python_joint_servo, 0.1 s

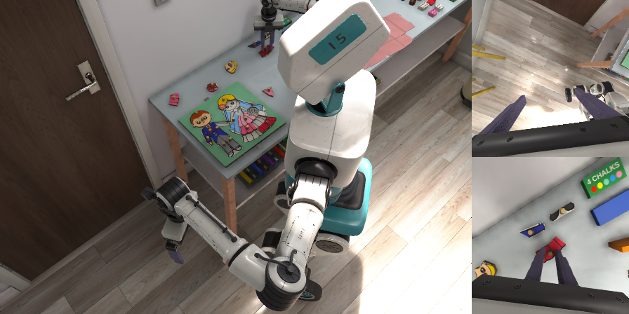R joints 71 81 -87 61 -85 75 -130, 378 -667 28, 0 0 -100, -95 -32 0, 27. L joints -3 112 16 113 115 -92 27, 349 404 267, 0 0 -100, 0 -100 0, 128. Torso joints 308. Base. Camera 84 754 1304, 17 -52 -84, -96 -28 -2
right.servo_j([1.243, 1.421, -1.517, 1.070, -1.482, 1.308, -2.260])
right.gripper.move(0.027)
left.servo_j([-0.046, 1.959, 0.275, 1.976, 2.015, -1.612, 0.477])
left.gripper.move(0.128)
torso.move(0.308)
base.move(0.000, 0.000, 0.000)

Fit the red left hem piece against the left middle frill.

right.servo_j([1.232, 1.416, -1.521, 1.065, -1.475, 1.293, -2.263])
right.gripper.move(0.000)
